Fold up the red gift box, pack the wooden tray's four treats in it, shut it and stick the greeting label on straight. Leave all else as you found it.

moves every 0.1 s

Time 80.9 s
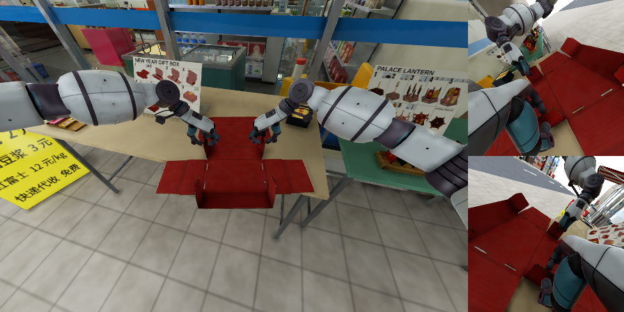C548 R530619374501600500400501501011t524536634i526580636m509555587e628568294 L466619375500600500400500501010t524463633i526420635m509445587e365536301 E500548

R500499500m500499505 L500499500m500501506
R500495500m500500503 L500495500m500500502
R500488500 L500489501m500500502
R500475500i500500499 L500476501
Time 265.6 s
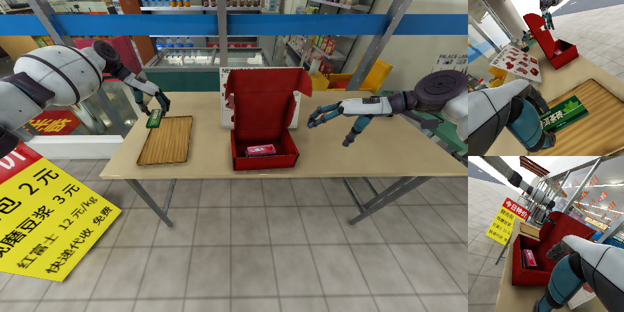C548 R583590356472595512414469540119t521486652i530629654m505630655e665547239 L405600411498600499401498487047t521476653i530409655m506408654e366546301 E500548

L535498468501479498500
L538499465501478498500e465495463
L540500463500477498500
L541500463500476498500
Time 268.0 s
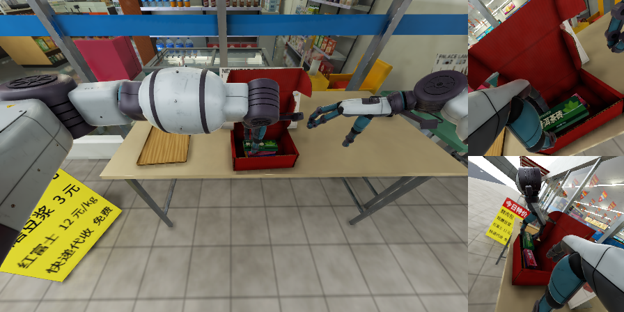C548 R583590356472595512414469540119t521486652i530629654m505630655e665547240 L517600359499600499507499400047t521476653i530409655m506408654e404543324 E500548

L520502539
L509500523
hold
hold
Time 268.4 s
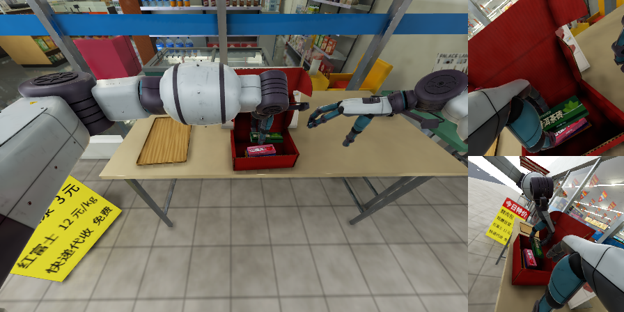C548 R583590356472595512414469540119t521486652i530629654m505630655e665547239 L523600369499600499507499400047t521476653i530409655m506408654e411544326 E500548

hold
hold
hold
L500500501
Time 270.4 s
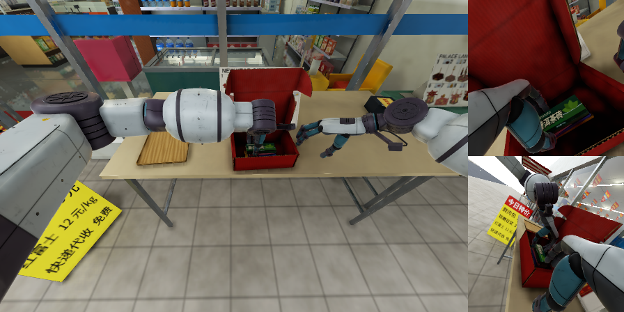C548 R573605353472595513413469539085t522506654i530611655m506611654e664551241 L520618371500600499507499400052t521478653i530406655m506406654e408553324 E500548

Lt500505500i500495500m500496500
Lt500504500
Lt500502500i500498500
L500497500
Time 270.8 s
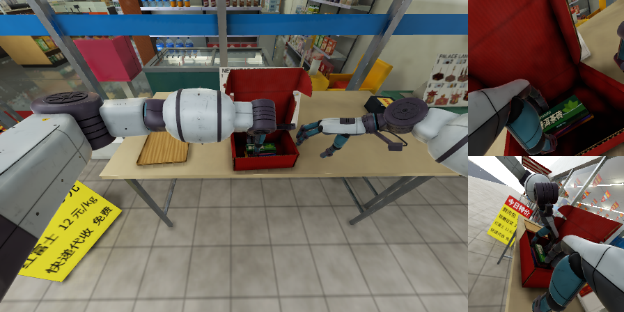C548 R573605353472595513413469539085t522505654i530611655m506611654e664551241 L520618371500600499507499400060t521482653i530402655m506402654e408553324 E500548

L500480498
L500462493e499479502
L498457483e495476501
L495462473e492481499
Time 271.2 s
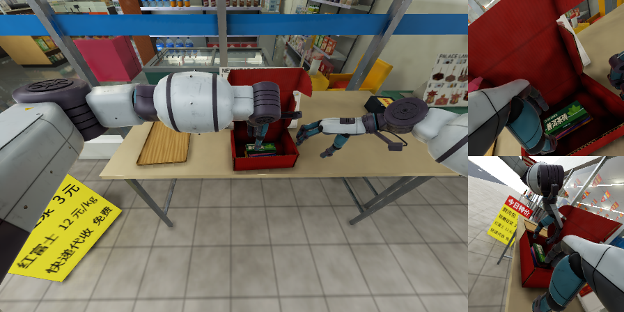C548 R573605353472595513413469539085t522505654i530611655m506611654e664551241 L519603365500600500507500400060t521482653i530402655m506402654e406546324 E500548

L492471464e489486497
L488477461t500501500i500498500m500498500e488488496
L475484466t500505500i500495500m500495500e476491491
L460489473t500508500i500492500m500492500e462494484
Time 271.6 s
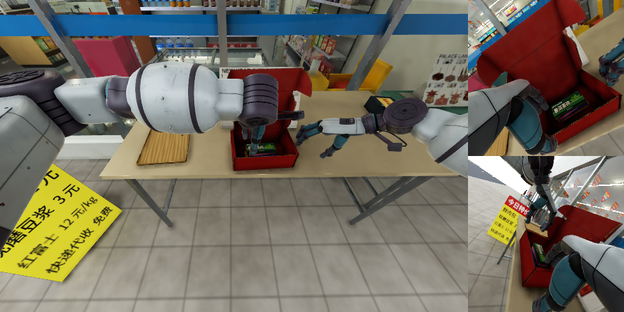C548 R573605353471595513413469539085t522505654i530611655m506611654e664552241 L513595352500600500507500400063t521484653i530400655m506400654e399541322 E500548

L451490481t500510500i500490500m500490500e453494478
L448489488t501508500i500492500m500492500e450493474
L449486496498505500500e447492468
L450485504497511499500e443492460
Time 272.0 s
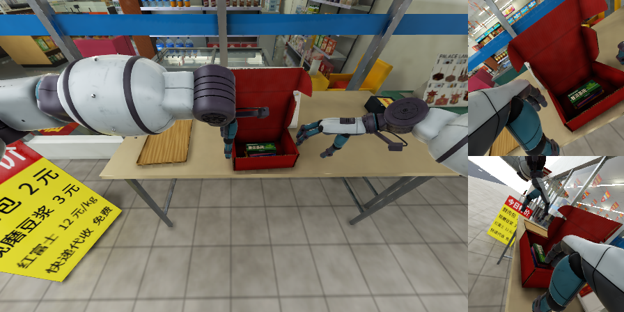C548 R573605353472595513413469539085t522505654i530611655m506611654e664551241 L492589346500600500504500400084t521494653i530390655m506390654e378538311 E500548

L451483511495519497500t500501500e438493451
L453482516494525496500e443495449
L460482526494528496500e458498459
L469481536494528495500e477497475
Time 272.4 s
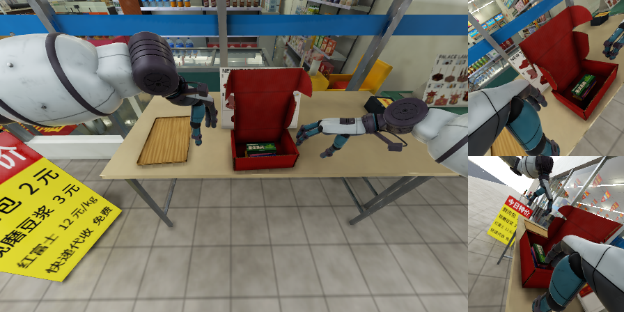C548 R573605353472595513413469539085t522505654i530611655m506611654e665552242 L472581355502600491465492407085t521495653i530389655m506389654e356536292 E500548

L480481545494528494500
L489482550495528494500
L495485552495528495500
L500488553495528495500
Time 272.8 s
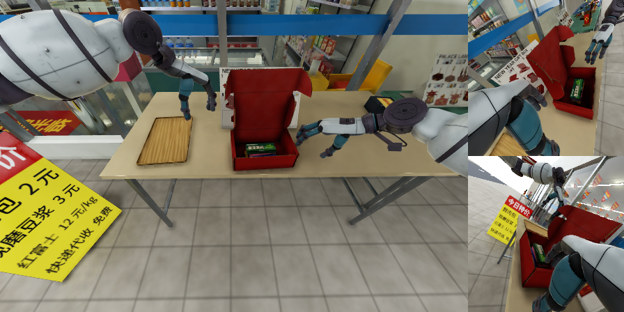C548 R573605353472595513413469539085t522505654i530611655m506611654e664552241 L467574372503598482433489427085t521495653i530389655m506389654e358537295 E500548

L505491553495528495500e543505539
L510494552495527496500e554502544
R501500500 L516496547495526497500e562501544
L522497541496525497500e568499542
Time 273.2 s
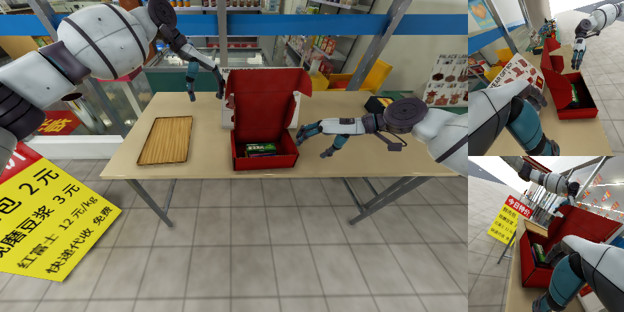C548 R573605353472595513413469539085t522505654i530611655m506611654e664551241 L472571396500596472407490465085t521495653i530389655m506389654e381539313 E500548

L533497531497524497500e573496538
L543498520497523498500e577495533
L551499510498516499500e567494524
L554499504e550494515
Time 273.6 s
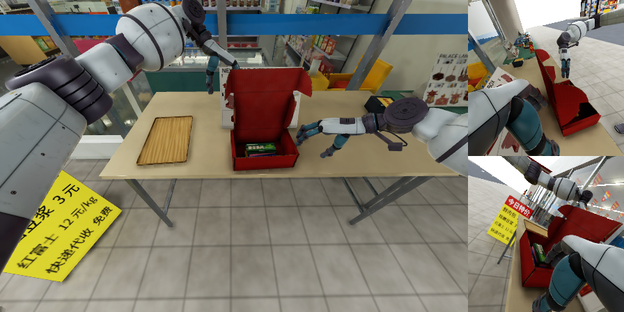C548 R573605353472595513413469539085t522505654i530611655m506611654e664551241 L491570403496594467400494493085t521495653i530389655m506389654e411537326 E500548

L553498501e540494511
L552499500501500501500e539497508
L553500500e542496508
L554500501e542494505
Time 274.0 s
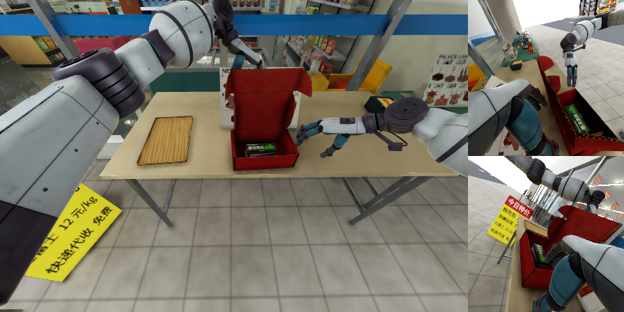C548 R573605353472595513413469539085t522505654i530611655m506611654e664551241 L514570404495594468400493493085t521495653i530389655m506389654e430535330 E500548

L538500501e530496503
L516500500
hold
hold
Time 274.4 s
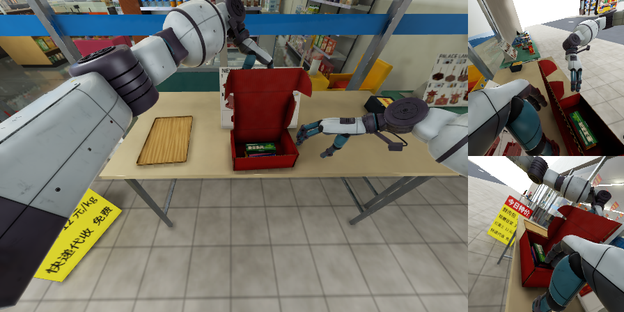C548 R573605353472595513413469539085t522505654i530611655m506611654e664551241 L521569404495595468401493493085t521495653i530389655m506389654e438534331 E500548

hold
hold
hold
R501501500 L501500499
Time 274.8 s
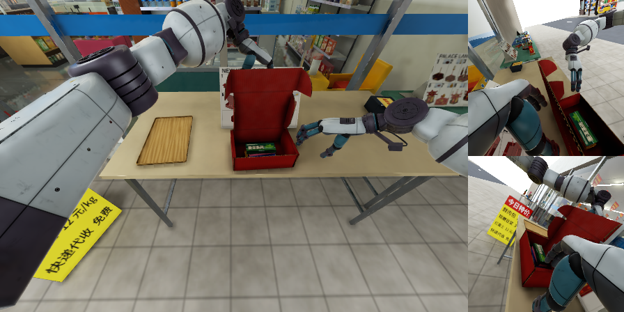C548 R573605353472595513413469539085t522505654i530611655m506611654e664551241 L521570404495595468401493493085t521495653i530389655m506389654e437534331 E500548

L501500499
hold
hold
R499507499
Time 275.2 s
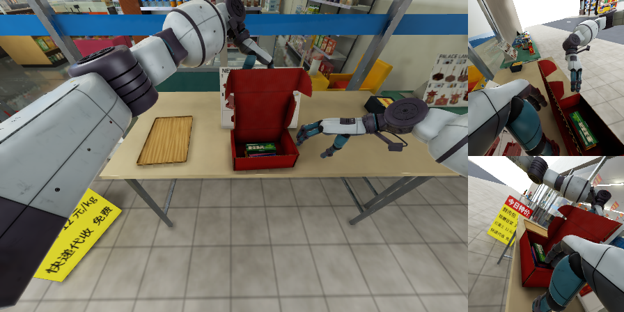C548 R573605353472595513413469539085t522505654i530611655m506611654e664552241 L521570403495595468401493493085t521495653i530389655m506389654e437534331 E500548

R497515499
R497517499
R499514500
R500511500
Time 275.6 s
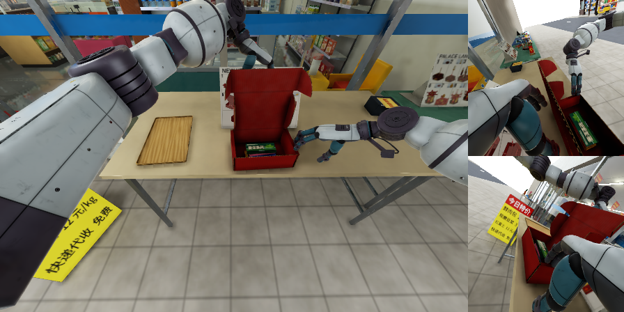C548 R572612353472595513413469539085t522505654i530611655m506611654e664553241 L521570403495595468401493493085t521495653i530389655m506389654e437534331 E500548

R500509500
R500506500
L500500501
Rm500499501
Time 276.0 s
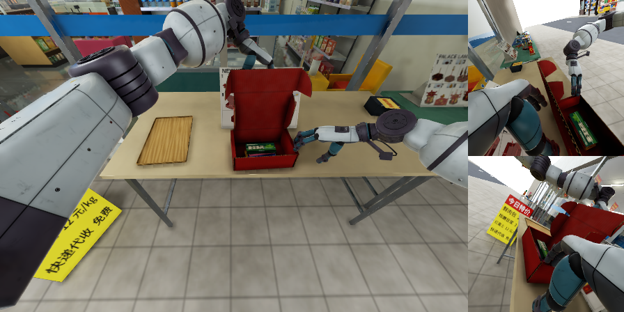C548 R572613353471595514414468539085t522505654i530611655m506612654e664554242 L521569404495595468401493493085t521495653i530389655m506389654e438534331 E500548

hold
L500500499
R500506500m500498502 L500497491
R500507500 L499495482
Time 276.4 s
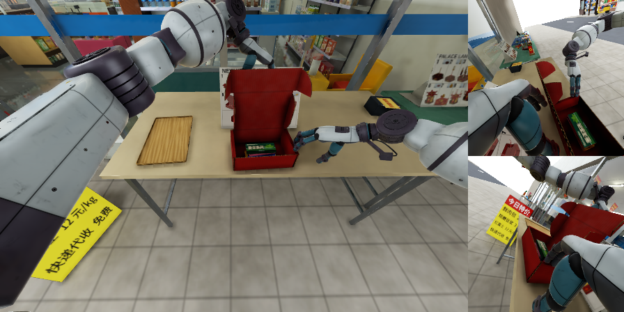C548 R572613353470594514414467538086t522505654i530611655m506612654e664554241 L521568401495595468401493493085t521495653i530389655m506389654e435535331 E500548

R500508500 L499496476501501500500
L500500474502501500500
Rm499497502 L502503474503500500500
L502504474503500500500e471503494
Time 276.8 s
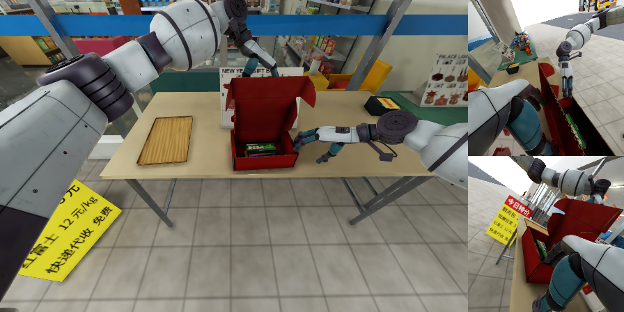C548 R572613353470594515414466538086t522505654i530611655m506612654e664554241 L522568389495596473401492493085t521495653i530389655m506389654e423537329 E500548

L502506471503501500500e473504494
Rm499496501 L502509469504501500500e472505493
L503515468505501500500e472508492
L502517470505501500500e475508492
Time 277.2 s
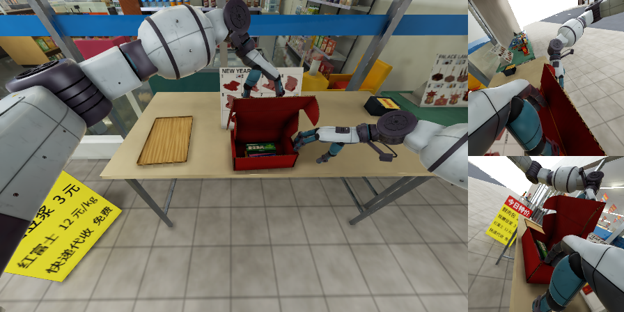C548 R572613353469594515414466538085t522505654i530611655m506612655e664554241 L522572378494598480401492493085t521495653i529389655m506389654e411539327 E500548

L502519474504501500500e478509492
R500508501m499496501 L502517479504500500500i501501500
L501512488
Li503499500
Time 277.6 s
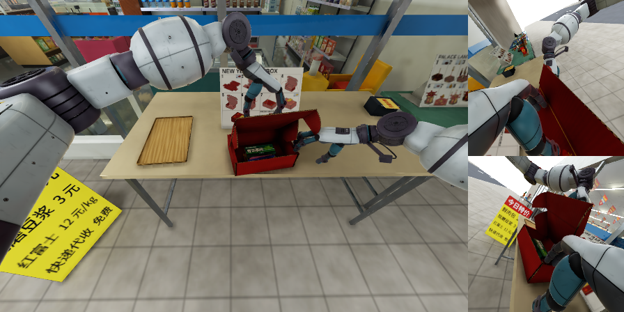C548 R572613353469594516414465538087t522505654i530611655m505614655e664555241 L523577369495599486401494492084t521495653i529391654m506389654e403542324 E500548

Rm500492500 Li503498500
Rm501491500 L501505501
Rm501491500 Li503497500
R500504502i500500499m501490500 L500503500499499501500
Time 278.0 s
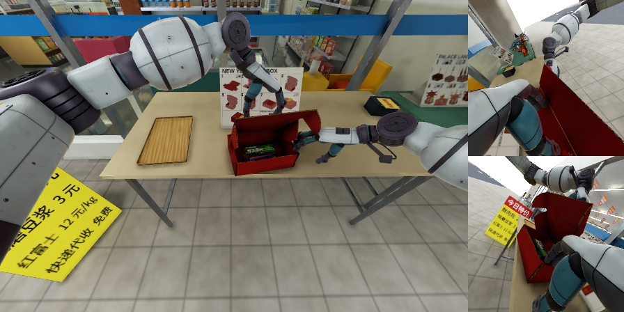C548 R572613353469594516414465538087t522505654i530611655m505614655e664555241 L523577369495599486401494491084t521495653i529392654m506389654e403542324 E500548

R503499502m501489500 L498498501498494501500i503496500
R509495502 L497495501498491501500
R522496502m500490500 L498496500499494501500i502497500
R531495504497502497500t500501500i500495501m500499500e502490497 L500500497i500498500
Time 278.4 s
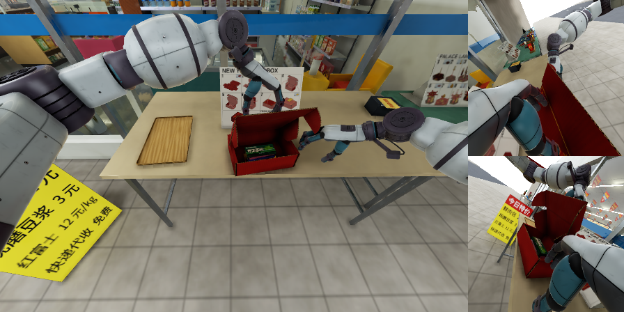C548 R579612354471595513414468539081t522505654i530610654m506603655e665553240 L522576369496599483402493482086t521495653i532388654m506389654e401540323 E500548

R532491508496507494500t500505500i500491501m500499500 L502507490501500501500
R528486512496511492500t500508500i500489501m500497500 L503513485502501501500
R526484513495512491500t500510500i500489500m500493500 L502518484503501501500i499500500
R520487510495512493500t500510500i500489500m500491500 L502520485504501501500e493504497
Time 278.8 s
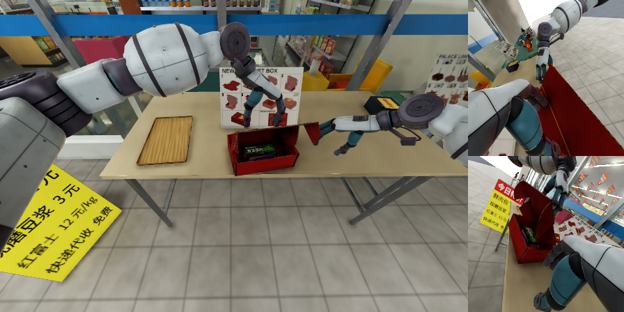C548 R590607358482598511417479552066t522513654i530598655m506600655e665549239 L523581364495599486402493482086t521495653i531387654m506389654e398542322 E500548

R502494502495512498500t499510500i500489500m500490500 L503522486504501501500i499501501e493505497
R488500495494512502500t500510500i500489500m500489500 L503523487504500501500i500502501e494507497
R485502494493514504500t500510500i500490500m500489500 L502524489503500501500e495509497
R488502495492516505500t500510500i500490500m500489500 L501523492503501500500i500502500e495509497
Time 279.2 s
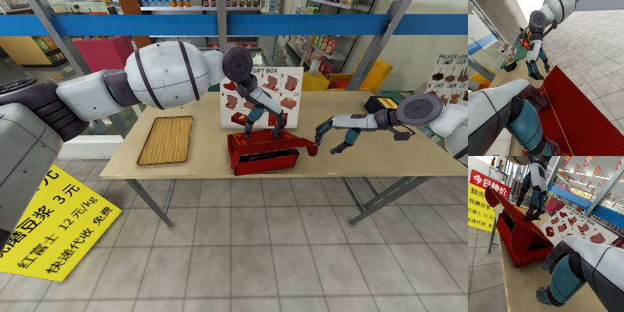C548 R588606357482598504431485571037t522527654i530583655m506585655e666547238 L524591358494600493402493482086t521495653i530388655m506389654e396545321 E500548

R489503495492517505500t500511500i500489500m500489500 L500524493504501501500
R490502496492517505500t500511500i500493500m500489500 L500524495504500501500
R490502496492517506500t500511499i500493499m500494499 L501523496503500501500
R490503496492517506500t500502499i500496499m500499499 L500522497502500500500
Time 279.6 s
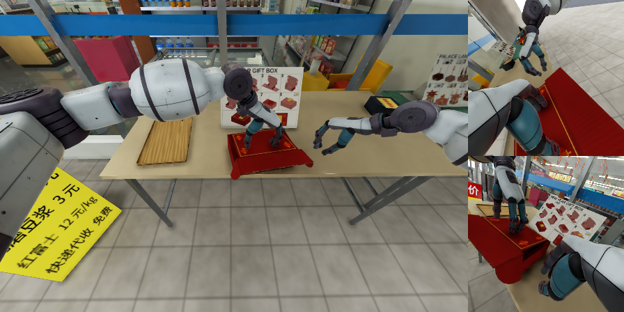C548 R583607355474596497453490587013t522540653i530573655m506573654e666547236 L524601356493600498402493482085t521495653i530390655m506389654e395549320 E500548

R490505496492517505500t500509497i500491497m500496498 L500518498i499501499
R491506496492517505500t500501500i500499500m500498500 L500514500
R492508496492517506500t500502501 L500510500
R494509496492517506500t500500501 L499506498500496501500
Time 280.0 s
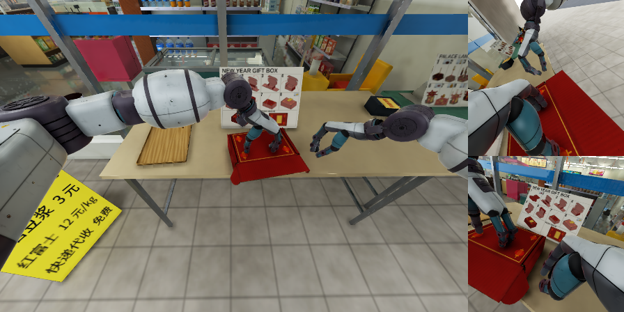C548 R579610353464593493477499597008t522542653i530570654m506571654e666547236 L524607356493600498402493481085t521495653i529390654m506389654e394553319 E500548

R495511497491517505500i500499500 L496503492501484501500i500499500e490493496
R497512498491517505500t501512497i500492498m500496499 L492502487500474501500e486492494
R498512499492517505500t500502500i500501500m500500501 L491503485500470501500e489496495
R500515500492516505500t500505499i500499500m500499500 L493503486500469501500m500502501e494500497
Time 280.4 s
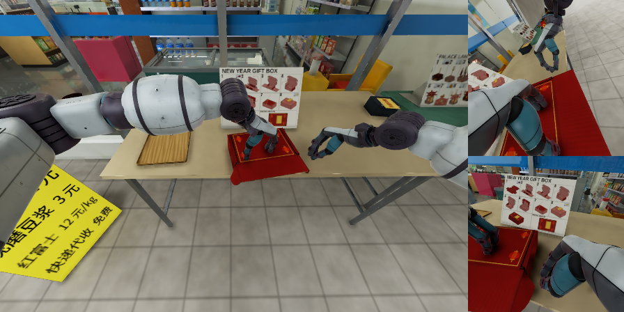C548 R577615352455589491502511599001t522548652i530568654m506570654e666548237 L522607351494600497415493447086t521495653i529390654m506387654e390551317 E500548

R501519500493514504500t499496501i500505501m500502500 L495503488500469501500e500501500
R501518501495510503500m500501500 L496503490500469501500m500503501
R500511500497505501500 L497504490499470501500
L497504491499470502500
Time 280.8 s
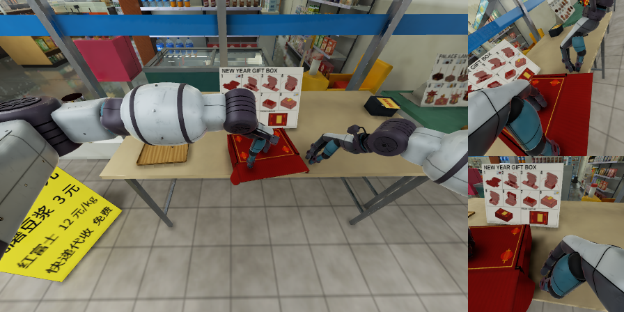C548 R577620352451587491514518597006t521545653i530571654m506571654e665550237 L520607346498600495447494415086t521495653i529390654m506388654e390552317 E500548

L497504493499469502500m499504501e520504509
L498504495499473502500e520502509
R500500501 L499504497499485502500
hold
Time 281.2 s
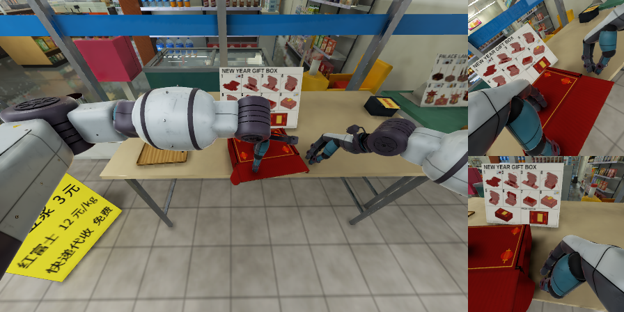C548 R577620352451587491513518597006t521545653i530571654m506571654e665550237 L520607345499600495474495403085t521495653i529390654m506389655e397554320 E500548

hold
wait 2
Lm499502500
R499500501
R498500501
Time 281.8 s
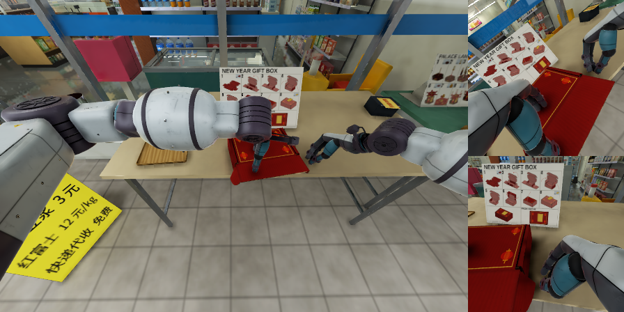C548 R577620352451587491513518597006t521545653i530571654m506571654e665550238 L520607345498600495474495404085t521495653i529390654m506390654e397554320 E500548

hold
hold
R500500500 Lm499501501
hold
R493507498 L499505499
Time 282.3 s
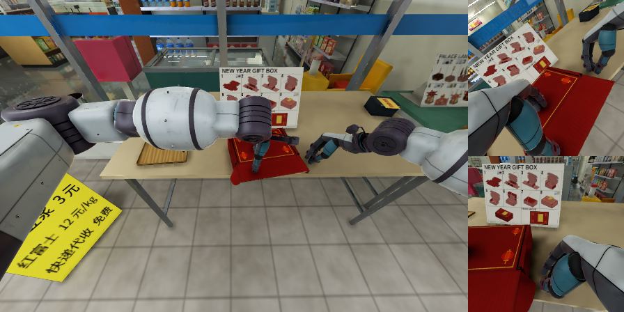C548 R577620352451587491514518597006t521545653i530571654m506571654e665550238 L520607345498600495474495404085t521495653i529390654m506390654e397554320 E500548

R485516496 L499506499
R482516496e497505509
R485510498
R488503499 L498506500m499501501
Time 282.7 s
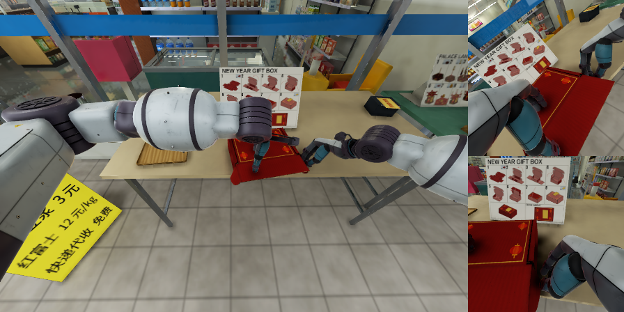C548 R571625351451587491514518597006t521545653i530572654m506571654e664552241 L520607345498600495474495403085t521495653i529390654m506390654e398554320 E500548

R490502498
R492500499 Lm499500501
R494500500
R494500500
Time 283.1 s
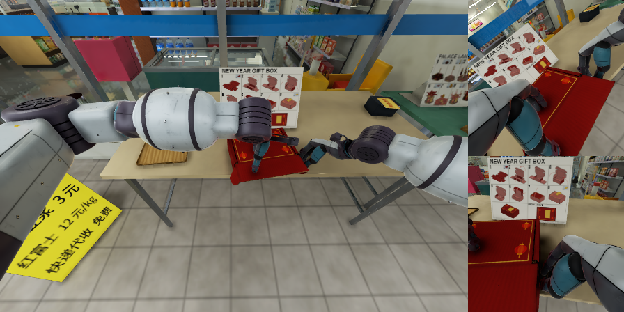C548 R567626350451587491514518597006t521545653i530572654m506571654e664553242 L520607345498600496474495403085t521495653i529390654m505390654e397554320 E500548

R493501499 L499506499m500499501
R494501499i500499500
R494501500500499501500 Li501500501m501498501
Ri501499500
